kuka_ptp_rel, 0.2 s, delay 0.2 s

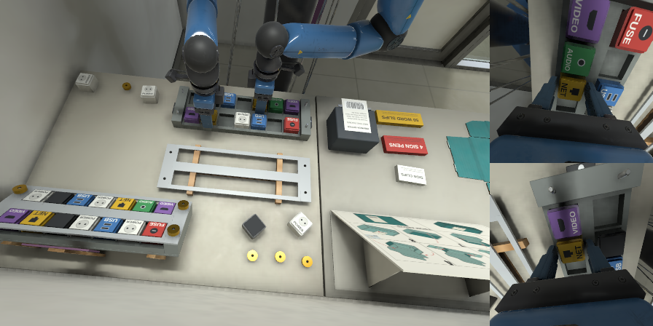R joints -30 -9 113 0 -104 -81, 339 -69 39, 0 0 -100, -94 -34 0, 55. L joints -49 -21 123 0 -102 -21, 224 50 38, -1 0 -100, 94 34 0, 55. Torso joints 723. Base. Camera 692 173 644, -39 -12 -91, -42 91 6

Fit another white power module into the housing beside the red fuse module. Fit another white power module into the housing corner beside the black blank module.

R: PTP_REL {A1 2.84, A2 -0.13, A3 3.62, A4 0.03, A5 -3.48, A6 0.50}
R: GRIP(66.0)
L: PTP_REL {A1 3.59, A2 0.94, A3 3.05, A4 0.01, A5 -3.95, A6 1.27}
L: GRIP(65.9)
